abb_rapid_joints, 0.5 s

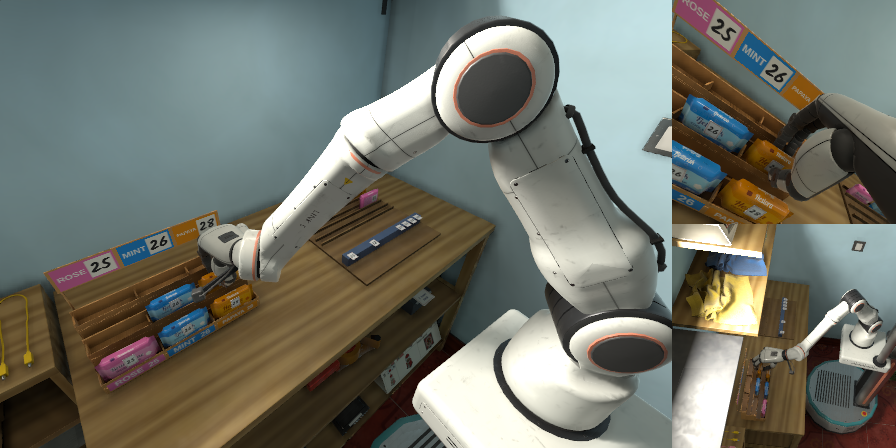R joints -39 34 109 72 -36 -31, 664 363 931, 34 2 -94, 93 12 34, 28, tips 21 41 176, 33 91 178, 9 91 178, -14 61 80, -31 59 73. Torso joints 578. Base. Camera 56 459 1493, 65 -48 -59, -57 -82 4
MoveAbsJ [-39.2,34.1,109.4,71.7,-36.4,-30.9], vmax, fine, tool0;
g_MoveTo 28.4;
Set_thumb [20.9,41.5,176.3];
Set_index [33.5,90.9,178.2];
Set_middle [8.8,91.4,178.0];
Set_ring [-14.1,61.3,79.8];
Set_little [-31.0,59.1,72.6];
Set_torso [578.3];
Set_base [0.0,0.0,0.0];

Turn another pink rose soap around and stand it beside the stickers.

MoveAbsJ [-38.3,26.9,108.6,90.1,-29.2,-54.5], vmax, fine, tool0;
g_MoveTo 34.5;
Set_thumb [20.9,38.5,176.3];
Set_index [33.5,93.9,178.1];
Set_middle [8.8,94.4,178.0];
Set_ring [-14.0,55.9,91.0];
Set_little [-30.3,56.1,82.8];
Set_base [-0.1,0.2,0.0];
